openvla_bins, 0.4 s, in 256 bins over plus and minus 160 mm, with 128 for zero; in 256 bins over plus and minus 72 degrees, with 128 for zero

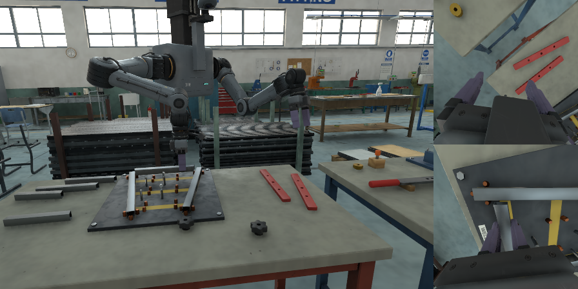R -145 93 1071, 2 97 26, 13 25 -96, 25. L 371 -89 1102, 15 99 4, -68 13 -72, 94. Base. Camera 409, -2 -97 -25

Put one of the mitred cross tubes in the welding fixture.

128 135 128 128 128 128 0 128 128 128 128 128 128 255 128 128 128
